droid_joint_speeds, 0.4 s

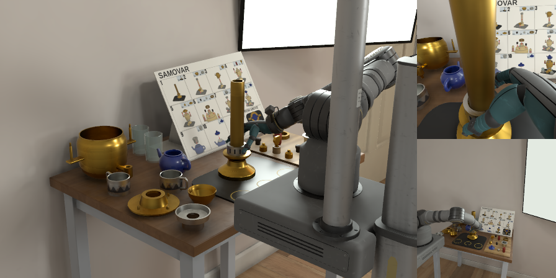R joints -89 -74 -124 98 11 22 -41, 492 -200 93, 25 68 -69, 94 -33 1, 71, tips 13 -3 105, 20 81 106, 6 81 106. Torso joints 565. Base. Camera -587 1065 730, 64 -68 -35, -73 -68 -1

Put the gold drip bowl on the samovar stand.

[0.08, 0.05, -0.01, -0.13, -0.02, 0.22, 0.02, 0.10, 0.000, 0.000, 0.000, 0.000, 0.000, 0.000, 0.000, 0.000, 0.000, 0.000, 0.000, 0.000, 0.000]
